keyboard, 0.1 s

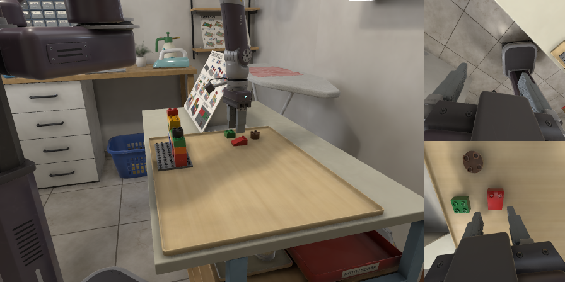R 73 297 872, -1 100 -1, 42 0 -91, 46. L -410 51 1130, 0 100 -1, 68 0 -73, 94. Base. Camera 362, -1 37 93, 100 2 0

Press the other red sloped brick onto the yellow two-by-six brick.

R> d3 f5 w1 e4
